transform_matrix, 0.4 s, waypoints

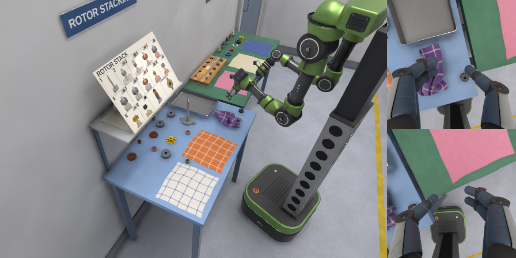R 517 -116 148, 37 0 -93, 0 -100 0, 50, tips 0 -34 146, 12 33 147, -12 33 147. L 518 114 148, 37 0 -93, 0 -100 0, 50, tips 0 34 145, 12 -33 146, -12 -33 146. Base. Camera -257 1254 1153, 50 -51 -70, -70 -72 2
right matrix: 0.928 0.000 0.374 0.517 0.002 -1.000 -0.004 -0.116 0.374 0.004 -0.928 0.148; gripper: 0.050; thumb: 0.000 -0.034 0.146; index: 0.012 0.033 0.147; middle: -0.012 0.033 0.147
left matrix: 0.928 0.001 0.373 0.518 0.000 -1.000 0.002 0.114 0.373 -0.002 -0.928 0.148; gripper: 0.050; thumb: 0.000 0.034 0.145; index: 0.012 -0.033 0.146; middle: -0.012 -0.033 0.146
base: 0.000 0.000 0.000

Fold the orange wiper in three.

right matrix: 0.928 0.000 0.374 0.517 0.001 -1.000 -0.001 -0.119 0.374 0.001 -0.928 0.148; thumb: 0.000 -0.033 0.145
left matrix: 0.928 0.001 0.372 0.518 -0.001 -1.000 0.005 0.112 0.372 -0.005 -0.928 0.149; thumb: 0.000 0.034 0.146; index: 0.012 -0.033 0.147; middle: -0.012 -0.033 0.147
base: 0.000 0.025 0.028
